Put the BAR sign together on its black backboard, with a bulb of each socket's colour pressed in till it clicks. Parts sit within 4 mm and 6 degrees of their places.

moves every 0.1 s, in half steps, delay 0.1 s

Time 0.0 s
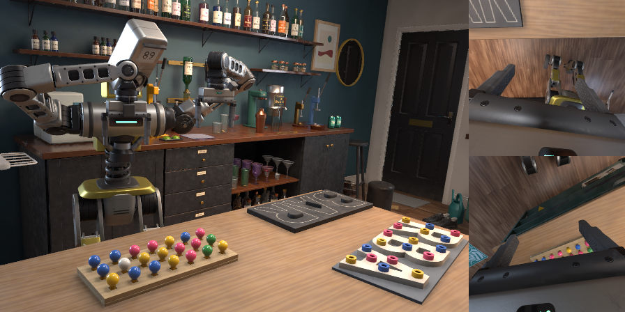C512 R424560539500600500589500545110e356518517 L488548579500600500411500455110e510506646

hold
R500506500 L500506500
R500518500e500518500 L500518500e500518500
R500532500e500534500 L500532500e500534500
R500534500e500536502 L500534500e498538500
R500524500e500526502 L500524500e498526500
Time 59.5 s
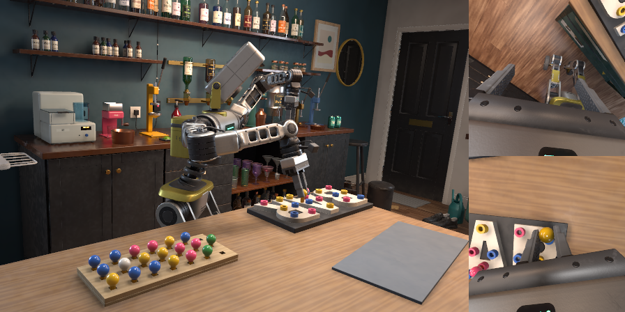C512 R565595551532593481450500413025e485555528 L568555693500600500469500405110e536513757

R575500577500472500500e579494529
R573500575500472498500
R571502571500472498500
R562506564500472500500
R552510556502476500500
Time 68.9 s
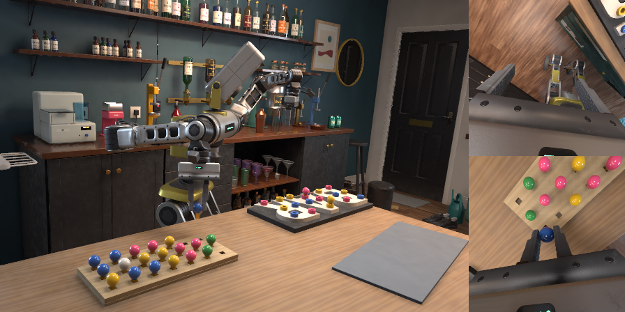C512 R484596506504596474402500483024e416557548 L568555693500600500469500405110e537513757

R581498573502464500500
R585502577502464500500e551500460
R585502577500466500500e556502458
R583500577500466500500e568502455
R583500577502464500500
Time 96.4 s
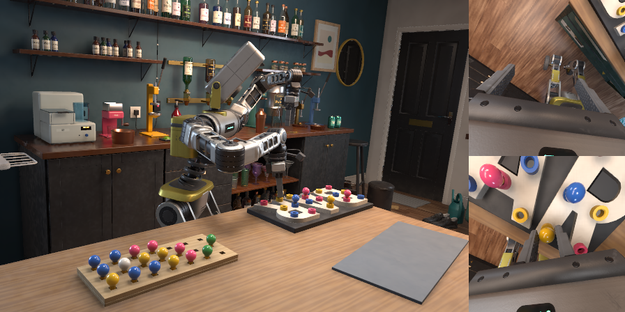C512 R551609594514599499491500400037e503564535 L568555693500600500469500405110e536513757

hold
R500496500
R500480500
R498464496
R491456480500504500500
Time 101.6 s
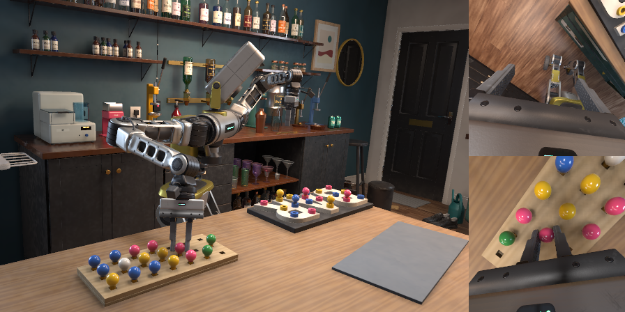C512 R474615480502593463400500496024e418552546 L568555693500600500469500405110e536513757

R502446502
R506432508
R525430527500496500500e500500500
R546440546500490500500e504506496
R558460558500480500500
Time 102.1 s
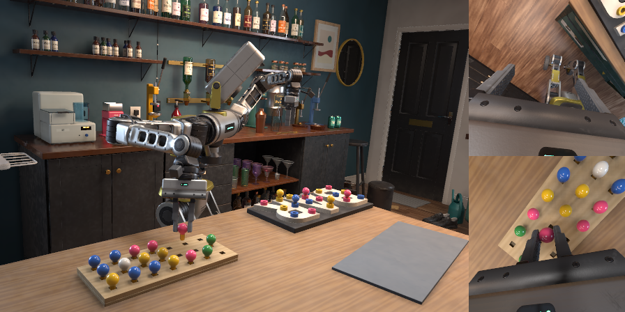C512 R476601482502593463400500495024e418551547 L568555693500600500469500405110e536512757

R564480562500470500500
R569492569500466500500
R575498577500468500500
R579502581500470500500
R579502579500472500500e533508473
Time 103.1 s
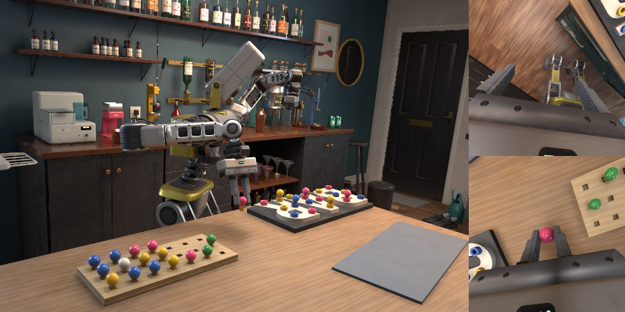C512 R516595522521593468417499445024e433553535 L568555693500600500469500405110e536512757

R577500581502470500500
R577500581500472500500
R579500581500472498500
R579500581500470498500
R577500581500470500500
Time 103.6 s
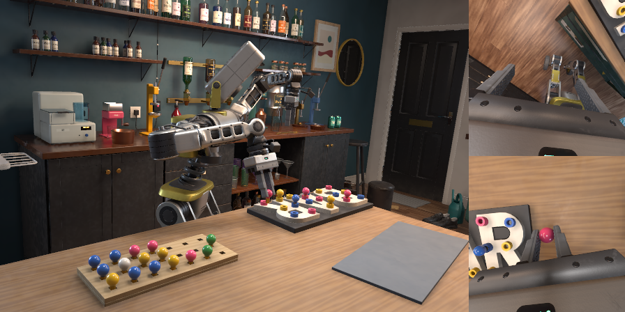C512 R537595544528593475435500424024e457556527 L568555693500600500469500405110e536512757

R577500581500470500500
R577500581500470500500e606504510
R577500581500470500500
R575498581502472498500
R575500581502472498500
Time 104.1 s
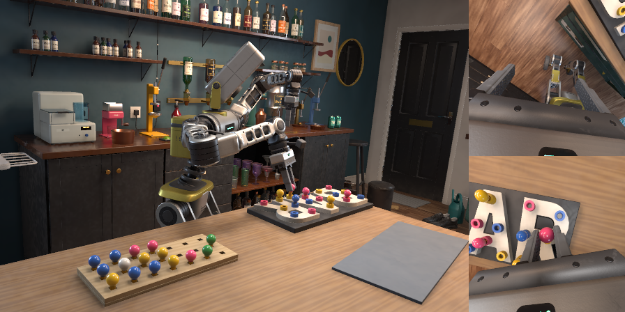C512 R558595567534593484459499409024e487559529 L568555693500600500469500405110e536513757

R575500581500470500500
R577500581500470500500
R575500579500470498500
R565504572500468498500
R554510562500470498500
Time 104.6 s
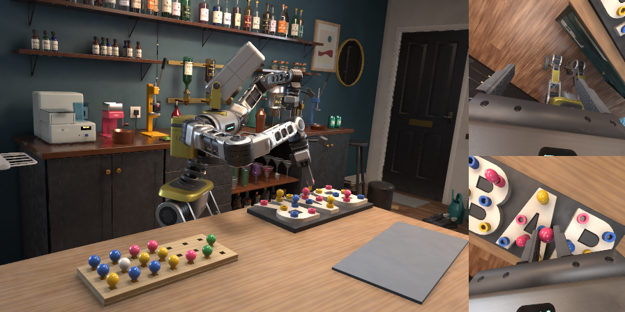C512 R579595589537593494485500401024e511560540 L568555693500600500469500405110e536513757

R546522550502480498500
R537534539
R521536519500500500500
R506530506
R500516500
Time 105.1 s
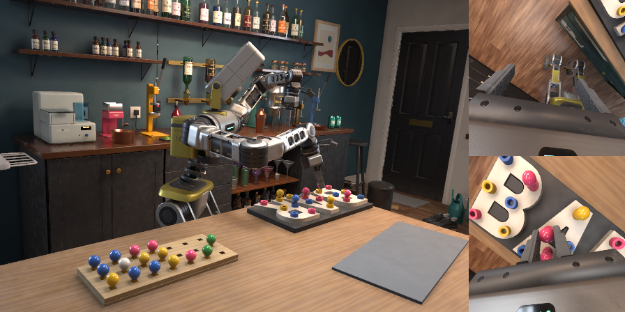C512 R590602601537593500500500400024e521563549 L569555693500600500469500405110e536513757

hold
hold
R498506500
R498512500
R500516500
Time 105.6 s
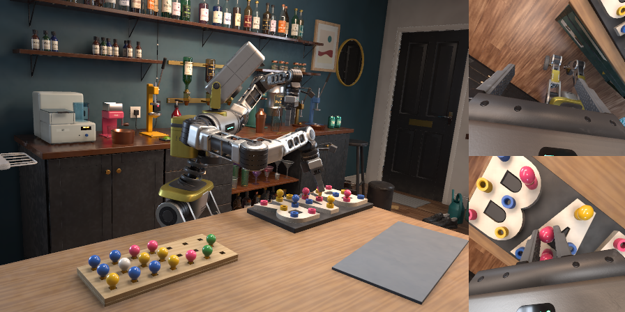C512 R590605601537593500500500400024e521564549 L568555693500600500469500405110e536513757

R500514500
R500516500
R500520500
R500528500e498508500
R500534500e496508498
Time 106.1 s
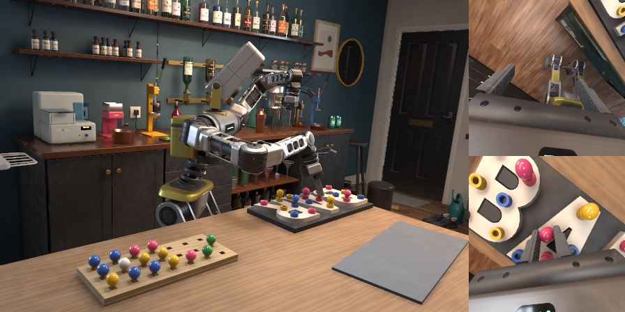C512 R590609601538593500500500400024e521566549 L568555693500600500469500405110e536513757

R500546500
R500552498
R498534498
R498514498
R500510498
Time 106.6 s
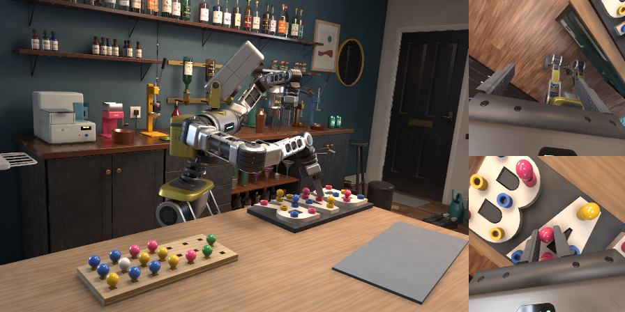C512 R590609601539592500500500400025e520566548 L568555693500600500469500405110e537513757

hold
hold
hold
R502502500500500500500
hold
hold
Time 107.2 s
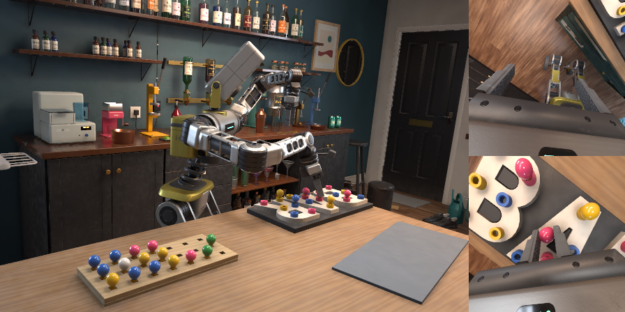C512 R590609601539592500500500400024e520566548 L568555693500600500469500405110e536512757

hold
R500500500
hold
hold
hold
R500500500500500500512
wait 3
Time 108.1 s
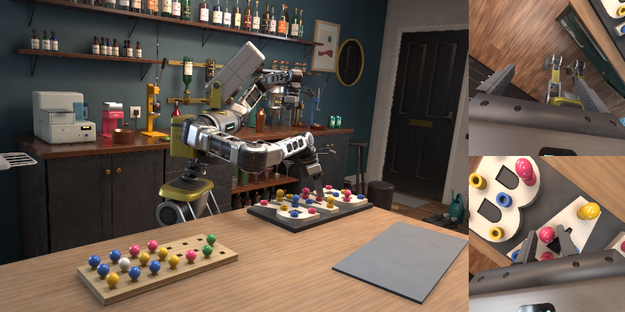C512 R590609601539592500500500400036e520566548 L568555693500600500469500405110e536512757

hold
R500492500500500502500
R500476500
R489462486
R473456465
R458462446500510500500
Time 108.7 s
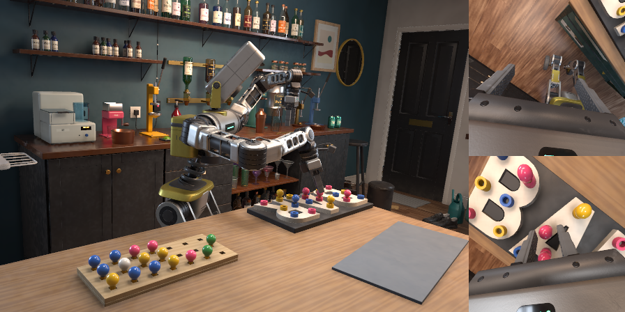C512 R588603599538593500500500400036e520564547 L569555693500600500469500405110e536512757

R447478434500526500500
R441492424500532502500
R435498416500532502500
R431502413500530500500
R429502413500528500500
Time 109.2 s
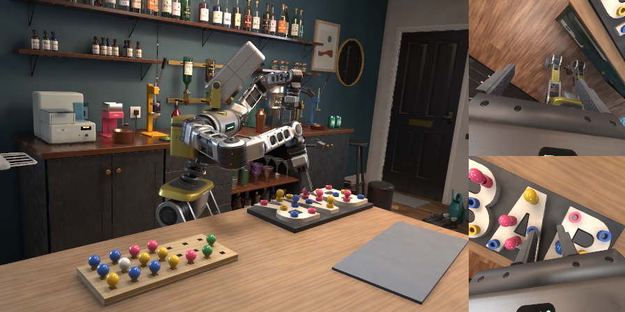C512 R572599579537593492476500403036e504561536 L568555693500600500469500405110e536512757

R429500413500528502500
R429500413498528502500
R431500413498528500500
R431502413500528500500
R429500413500528500500
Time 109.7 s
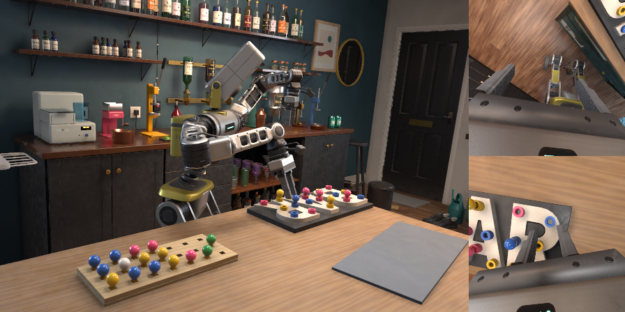C512 R551599553533592481449500414036e472560526 L568555693500600500469500405110e536512757

R429500413500528502500
R429500413500528502500
R429500413500528500500
R429500415500528500500
R429500413500528500500
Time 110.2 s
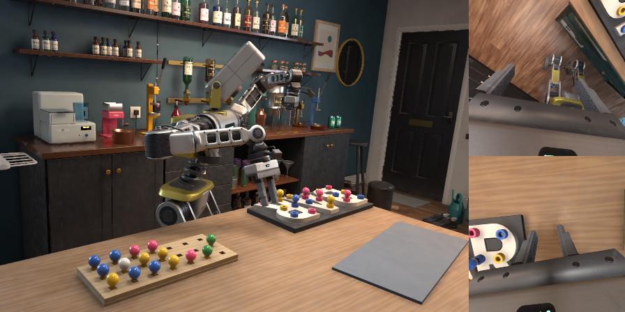C512 R533599532527593474430501428036e451556528 L568555693500600500469500405110e536512757

R429500413500528502500e433492523
R429500413500528502500
R429500415500528500500
R427502415498528500500
R429500415498528500500
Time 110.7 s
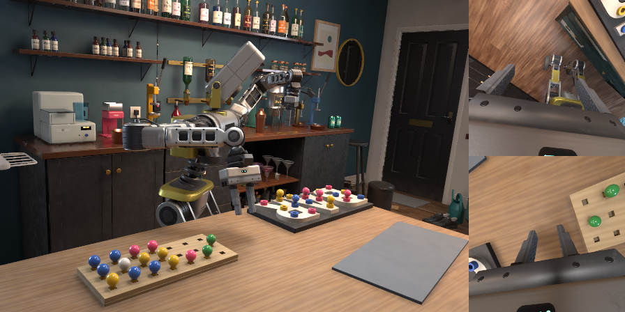C512 R514599508519593468414501449036e433552535 L568555693500600500469500405110e536512757

R429500413500528500500
R429500413500528500500
R427500415500528500500e486504509
R433500420498530502500
R439502428498534502500
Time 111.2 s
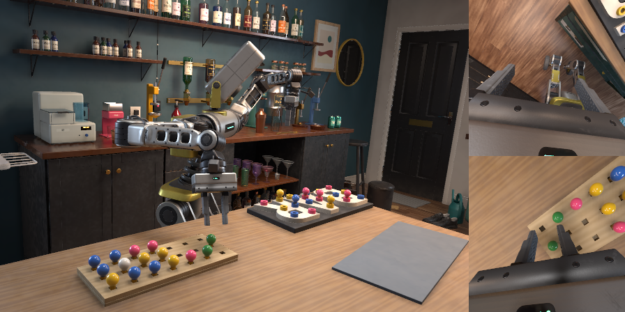C512 R494599484510593464404501474036e426551540 L568555693500600500469500405110e536512757

R448510438500528500500
R454518446500514500500
R469524461
R485526483
R496520496498500500500
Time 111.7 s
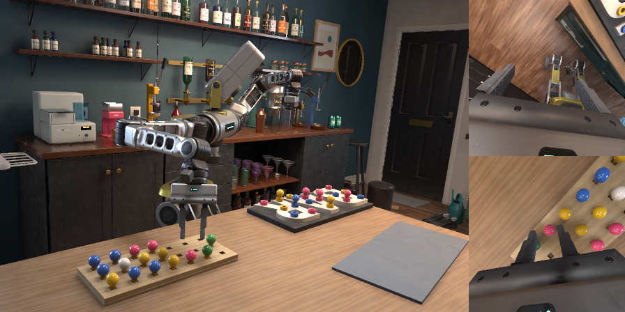C512 R482603470504593463401500489036e427551539 L568555693500600500469500405110e537512757

hold
hold
R500502500
R502514500
R502528500
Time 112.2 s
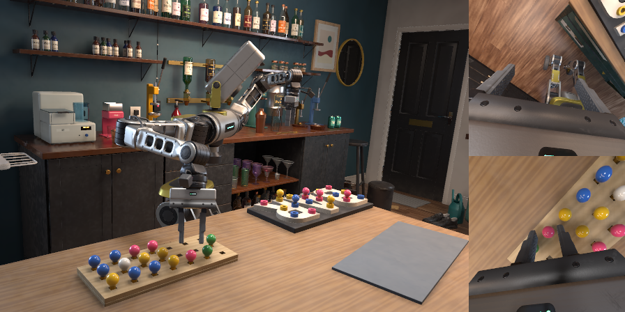C512 R482606470504593463401500489036e427551539 L568555693500600500469500405110e537512757

R500536500
R500540500
R500534500
R500522500
R500510500
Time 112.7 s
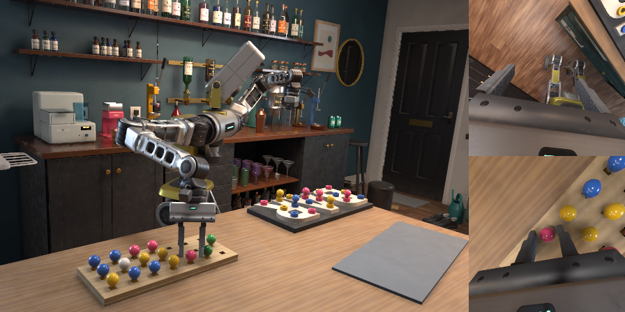C512 R482615470504593463401500489036e428551539 L568555693500600500469500405110e537512757

hold
hold
R500500500500500500479
hold
hold
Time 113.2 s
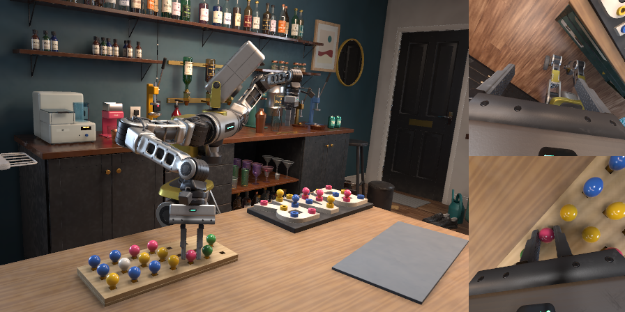C512 R482616470504593463401500489025e428551539 L568555693500600500469500405110e537512757

hold
R500498500
R500484500
R500466500e496504502
R502446504e496506502
R508430510
R529428527500498500500
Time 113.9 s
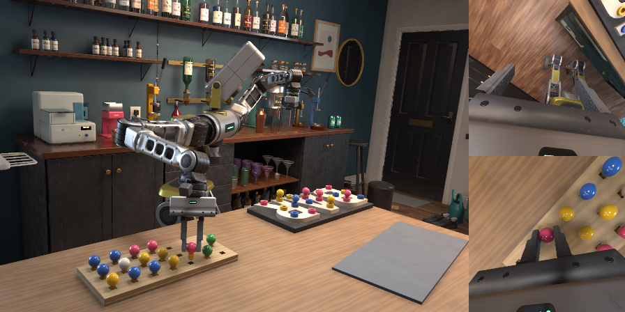C512 R482609470504593463401500489024e427551539 L568555693500600500469500405110e536513757

R548440546500494500500
R558462558500482500500
R562482562502470500500
R571494567502466500500
R577500575500468500500
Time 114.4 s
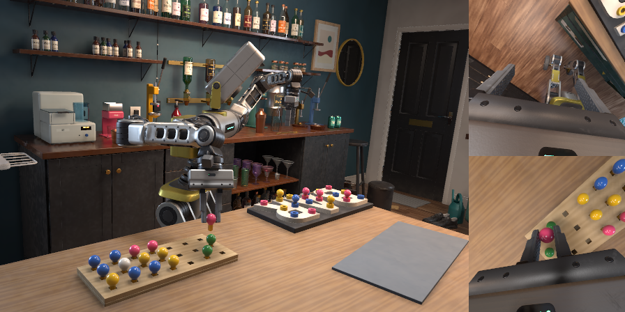C512 R495595483509593463403500477024e428551539 L568555693500600500469500405110e536513757

R579502579500472500500e525512483
R581500581500472500500
R581500581500472500500
R581502581502472500500
R581500579502472500500
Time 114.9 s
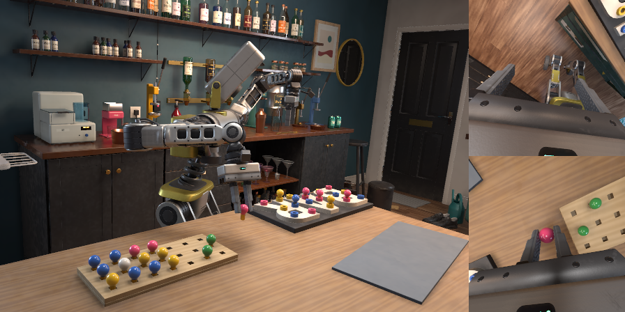C512 R516595504518593467413499451024e435553534 L568555693500600500469500405110e536512757

R579500581500472500500
R581500581500472498500
R581500581500472498500
R579500581500472500500
R579500581500472500500
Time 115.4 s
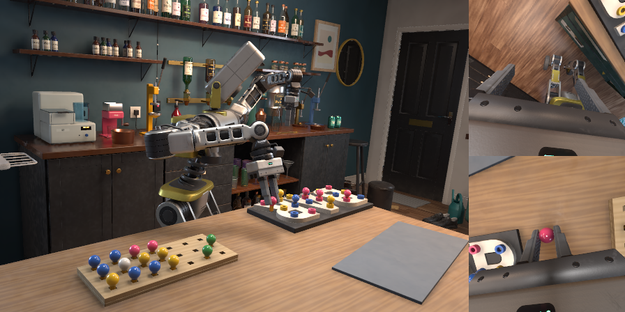C512 R538595526527593473429500430024e454556528 L568555693500600500469500405110e536512757

R581500581502472500500e590506493
R579500581502472500500e590504501
R579498581500470500500
R577502579500470500500
R569504569500470498500
